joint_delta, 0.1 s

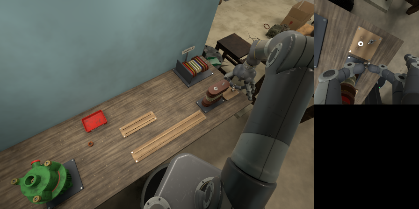R joints -6 49 -3 80 -13 59 82, 711 42 109, 1 0 -100, -11 -99 0, 8, tips 0 -18 158, 30 109 169, 0 14 160, -30 113 167. Torso joints 793. Base. Head 29 60. Camera -2 189 845, 44 24 -87, 49 -87 0

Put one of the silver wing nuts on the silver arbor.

R487438492515482562487492t500505497i500492505m500492496r500495503 B500500500
